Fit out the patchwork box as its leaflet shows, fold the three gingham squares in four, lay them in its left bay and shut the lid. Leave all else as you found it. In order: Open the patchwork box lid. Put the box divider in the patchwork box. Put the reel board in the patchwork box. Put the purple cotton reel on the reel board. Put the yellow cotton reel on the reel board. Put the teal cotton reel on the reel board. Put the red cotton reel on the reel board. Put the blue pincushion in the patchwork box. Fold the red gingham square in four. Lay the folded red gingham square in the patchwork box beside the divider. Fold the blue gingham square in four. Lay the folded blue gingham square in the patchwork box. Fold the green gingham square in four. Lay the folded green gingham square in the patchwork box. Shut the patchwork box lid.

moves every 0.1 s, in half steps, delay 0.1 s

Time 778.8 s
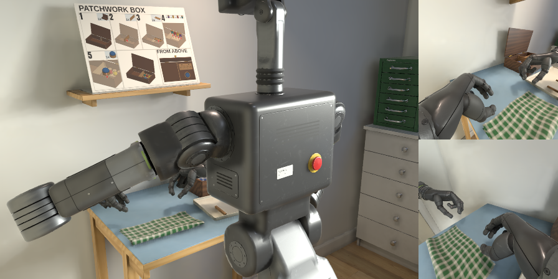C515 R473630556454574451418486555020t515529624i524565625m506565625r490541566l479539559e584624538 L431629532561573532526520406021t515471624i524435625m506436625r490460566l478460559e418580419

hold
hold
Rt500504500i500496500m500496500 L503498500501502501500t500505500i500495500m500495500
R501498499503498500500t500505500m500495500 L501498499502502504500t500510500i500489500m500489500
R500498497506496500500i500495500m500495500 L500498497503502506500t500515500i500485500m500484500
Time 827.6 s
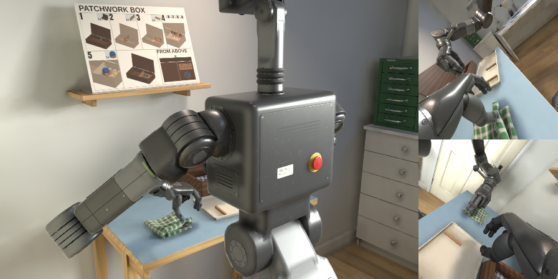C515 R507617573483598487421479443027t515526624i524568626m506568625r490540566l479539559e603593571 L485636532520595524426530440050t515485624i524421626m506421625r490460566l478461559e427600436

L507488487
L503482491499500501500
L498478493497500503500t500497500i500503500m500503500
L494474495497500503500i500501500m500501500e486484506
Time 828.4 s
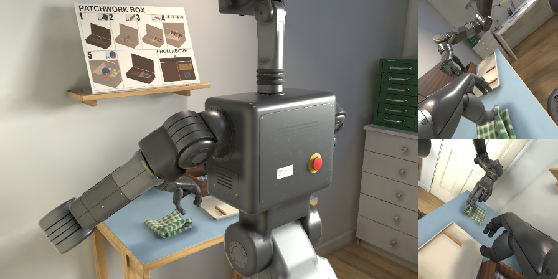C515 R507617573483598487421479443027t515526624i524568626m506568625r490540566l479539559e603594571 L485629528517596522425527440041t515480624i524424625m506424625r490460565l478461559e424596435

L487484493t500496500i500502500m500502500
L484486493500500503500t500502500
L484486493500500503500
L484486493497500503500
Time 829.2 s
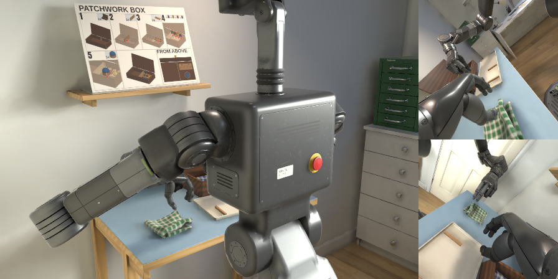C515 R507617573483598487421479443027t515526624i524568626m506568625r490540566l479539559e603594571 L479624525514597519424523439040t515480624i524426625m506425625r490460566l479461559e421591433

L481492494
L484496496499500501500
L487496496
L491498497
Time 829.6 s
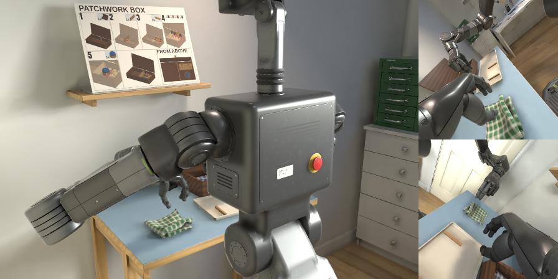C515 R507617573483598487421479443027t515526624i524568626m506568625r490540566l479539559e603594571 L475622524513598518424521439040t515481624i524426625m506425625r490460566l479461559e420589431

L494498497
hold
hold
hold
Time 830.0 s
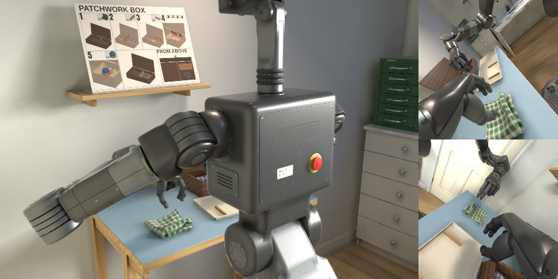C515 R507617573483598487421479443027t515526624i524568626m506568625r490540566l479539559e603594571 L473622524512598518424521439040t515481624i524426625m506425625r490460566l479461559e420588431

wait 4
L501500501
hold
L503500503
L503500506
L504502507
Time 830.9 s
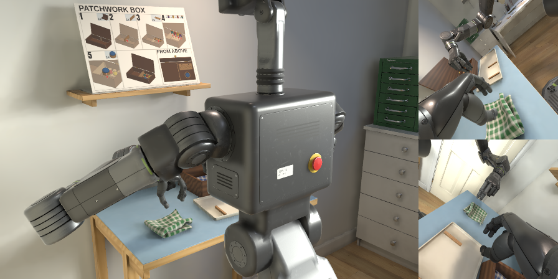C515 R507617573483598487421479443027t515526624i524568626m506568625r490540566l479539559e603594571 L473622524512598518424521439040t515481624i524426625m506425625r490460566l479461559e420588431

L506504508501500499500
L506506511
L507506512
L506508514501500499500
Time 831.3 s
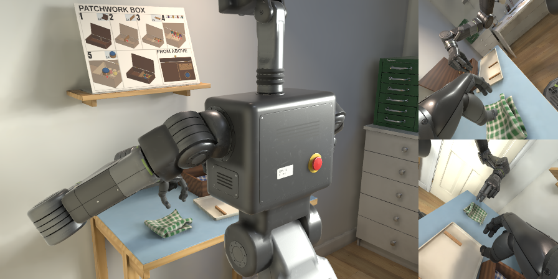C515 R507617573483598487421479443027t515526624i524568626m506568625r490540566l479539559e603594571 L474624526513597518424522439040t515481624i524426625m506425625r490460566l479461559e421590433

L508508515
L509510514501500499500
L509510514503500497500
L507510512
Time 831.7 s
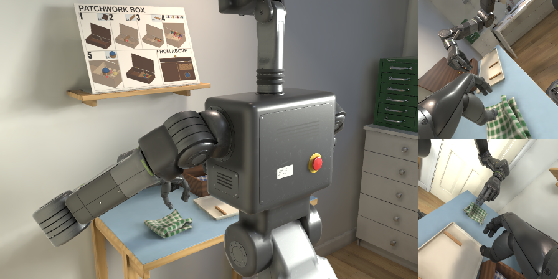C515 R507617573483598487421479443027t515526624i524568626m506568625r490540566l479539559e603594571 L476626530514597519424523439040t515481624i524426625m506425625r490460566l479461559e422592436

L507512512
L506512511501500499500
L507512512
L506512511503500500500
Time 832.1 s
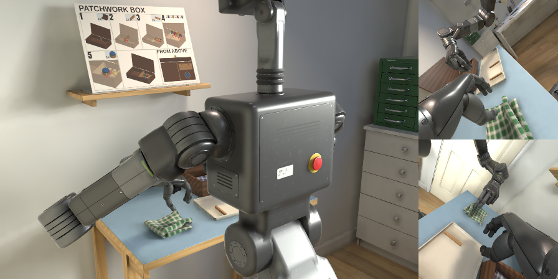C515 R507617573483598487421479443027t515526624i524568626m506568625r490540566l479539559e603594571 L477629533516597520425525439040t515481624i524426625m506425625r490460566l479461559e423595438

L506512511504500498500
L507512510503500497500
L507512510
L506514508501500499500
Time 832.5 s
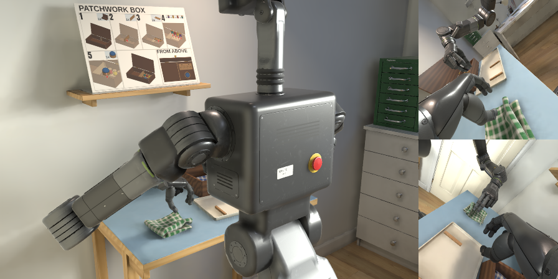C515 R507617573483598487421479443027t515526624i524568626m506568625r490540566l479539559e603594571 L479632535517596522425527440040t515481624i524426625m506425625r490460566l479461559e425597440

L506516508
L506518508501500499500
L505518510501500499500
L506518508503500497500
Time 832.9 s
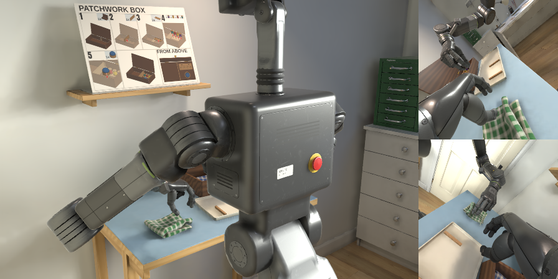C515 R507617573483598487421479443027t515526624i524568626m506568625r490540566l479539559e603594571 L480635538518596522425528440040t515481624i524426625m506425625r490460566l479461559e426599441

L504518507
L504516504501500499500
L504512501501500499500
L507510496501500499500
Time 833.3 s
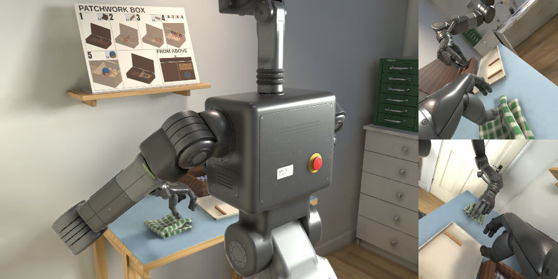C515 R507617573483598487421479443027t515526624i524568626m506568625r490540566l479539559e603594571 L481639539520595523426530440040t515481624i524426625m506425625r490460566l479461559e428601442

L510506490
L512502484
L514500483
L514500483
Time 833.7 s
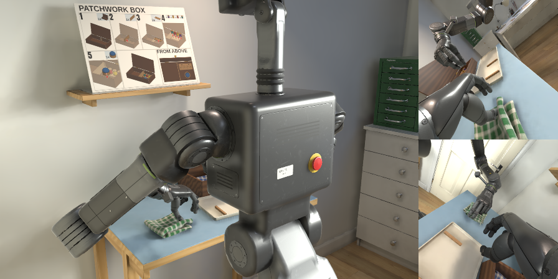C515 R507617573483598487421479443027t515526624i524568626m506568625r490540566l479539559e603594571 L483641537520595524426531440040t515481624i524426625m506425625r490460566l479461559e429602441

L514498483
L512498481
L512498481e497494489
L511500483
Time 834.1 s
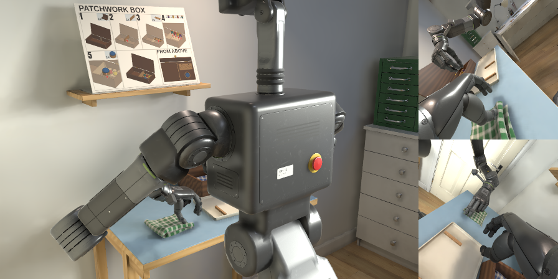C515 R507617573483598487421479443027t515526624i524568626m506568625r490540566l479539559e603594571 L486641534520595524426531440040t515481624i524426625m506425625r490460566l479461559e429603438

L511500485
L508502488
L505502491
L503504494
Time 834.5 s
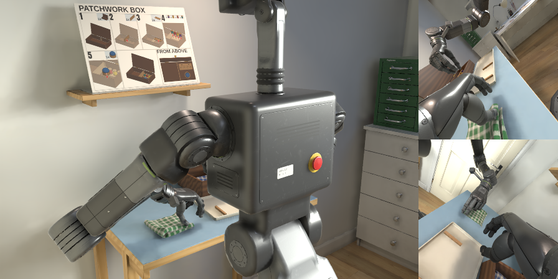C515 R507617573483598487421479443027t515526624i524568626m506568625r490540566l479539559e603593571 L488641531520595524426531440040t515481624i524426625m506425625r490460566l479461559e429602436

L503506497
L501504499
L501502499
hold
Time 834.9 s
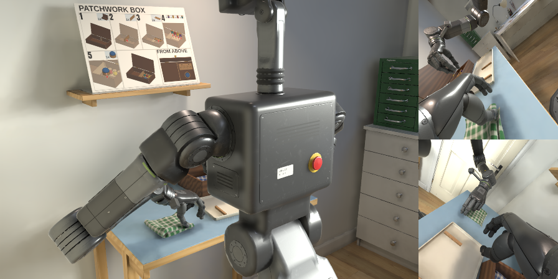C515 R507617573483598487421479443027t515526624i524568626m506568625r490540566l479539559e603593571 L488643530520595524426531440040t515481624i524426625m506425625r490460566l479461559e429602435

hold
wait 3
L501494499
L501490499
L499484499
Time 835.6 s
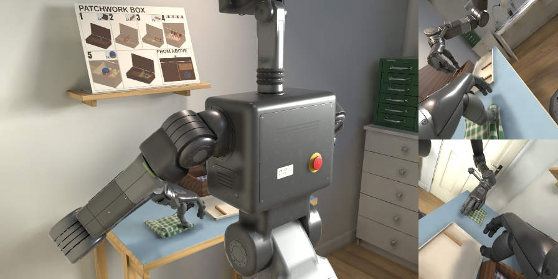C515 R507617573483598487421479443027t515526624i524568626m506568625r490540566l479539559e603593571 L488642530520595524426531440040t515481624i524426625m506425625r490460566l479461559e429602435

L499476499
L500470500
L500466500
L496466496
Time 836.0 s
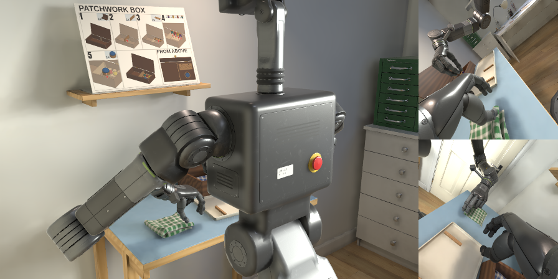C515 R507617573483598487421479443027t515526624i524568626m506568625r490540566l479539559e603593571 L488638530520595524426531440040t515481624i524426625m506425625r490460566l479461559e428601436

L488468492497502500500
L480470487494502500500
L468474481
L460478476496502502500
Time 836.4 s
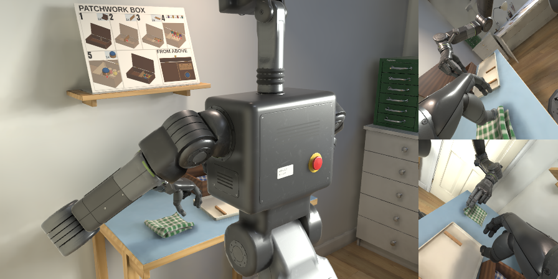C515 R507617573483598487421479443027t515526624i524568626m506568625r490540566l479539559e603593571 L485631528520596521425529440040t515481624i524426625m506425625r490460566l479461559e426598436

L451478470494502503500
L448478468494502503500
L448480468494502500500
R498498496501500499500 L449482469494502500500
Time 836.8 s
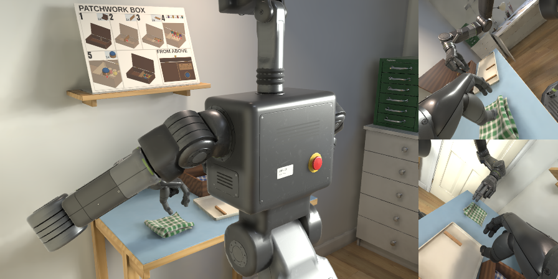C515 R507617573483598487421479443027t515526624i524568626m506568625r490540566l479539559e603593571 L475626522519597518424526440040t515481624i524426625m506425625r490460566l479461559e422591429

R493500493 L449486469496502502500
R485502486501498499500 L452486472
R478504479501498499500 L457486473497500500500
R471506473503500497500 L457486473
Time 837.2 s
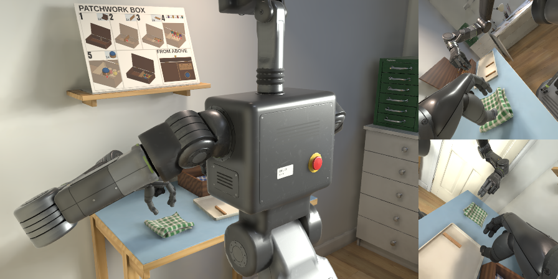C515 R506618572484598488421480442027t515526624i524568626m506568625r490540566l479539559e601594571 L466624517519597516423524441040t515481624i524426625m506425625r490460566l479461559e420585422

R466506466504500496500 L455486475
R462508462504500496500 L457488473
R458508460503500497500 L458488474
R458510460503500497500 L458488474
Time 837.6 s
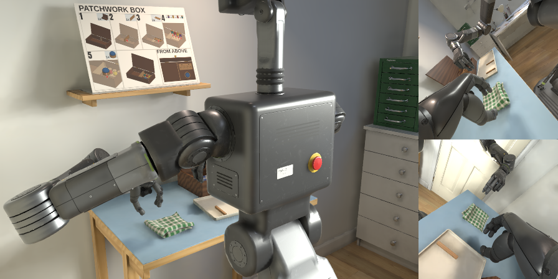C515 R498620564487599490420484442027t515526624i524568626m506568625r490540566l479539559e595596571 L455621510519597515423524440040t515481624i524426625m506425625r490460566l479461559e419579415

R458512460504498496500 L457488473
R458512460504498496500 L457490473
R459510462504500496500 L457490473
R460510460504500496500 L457490473
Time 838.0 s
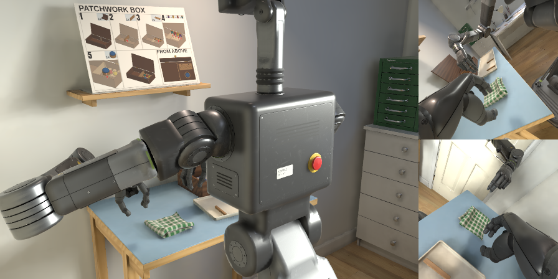C515 R488622555490599493421488441027t514526624i524568626m506568625r490540566l479539559e585598571 L446619505519597515423524440040t515481624i524426625m506425625r490460566l479461559e419573410

R460512460504500496500 L457490473
R459512462503500497500 L458492474
R459512462503500497500 L460494476
R460512460504500496500 L463494479
